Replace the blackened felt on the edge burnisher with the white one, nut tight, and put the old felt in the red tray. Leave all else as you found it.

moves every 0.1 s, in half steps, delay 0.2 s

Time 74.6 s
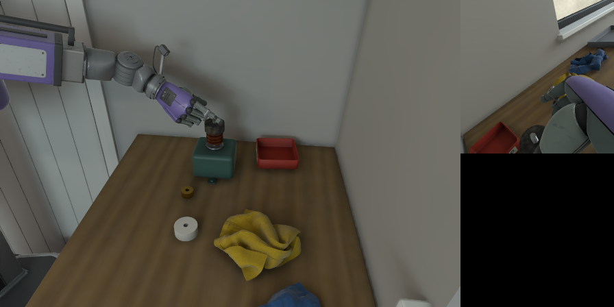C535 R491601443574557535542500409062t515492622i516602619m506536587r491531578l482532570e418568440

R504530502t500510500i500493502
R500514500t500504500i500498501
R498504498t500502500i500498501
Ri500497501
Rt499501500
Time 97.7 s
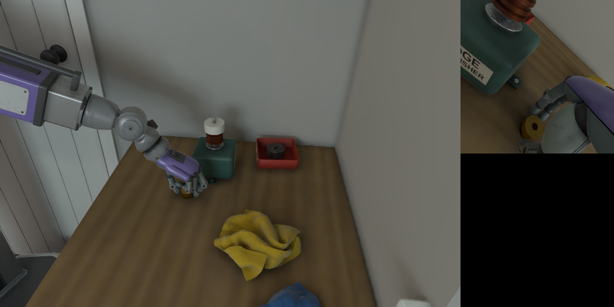C535 R477643416500600500600500491034t515522622i524572623m506571623r491531578l482533570e425583412

Rt500503498i500497499m500498499r500500499l501500500
Rt501508497i499495499m500494498r500499496l501499497
Rt501508498i499498499m500496499l502499496
Rm500498499r500499496
Rt501508498i500497499m500497499r500499496l502500496
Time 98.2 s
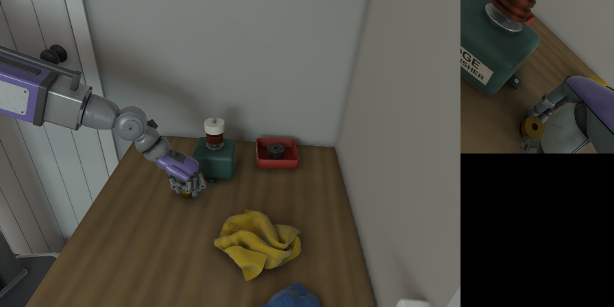C535 R477643416500600500600500491026t515526622i524566623m506567623r491531578l482532570e425583412

Rt501509498i500496499r500499496l501499496
Rr500499496l501499496
Ri499495499m500495499r500499496l501499496
R498494498r500499496l501500497
R498490498r500499496l501500497
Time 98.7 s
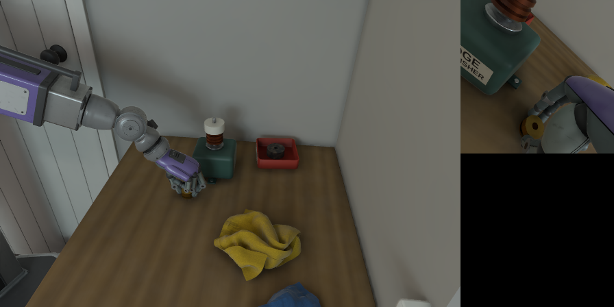C535 R477643416500600500600500491025t515527622i524566623m507567623r492529572l483530563e425583412

R498474500500484500500r500499496
R500454500500458502500
R500438500500436502500r500500497l500501499
R502428502500428500500
R502426506502424498500t501511497i499494499m499494498r500500497l500501499
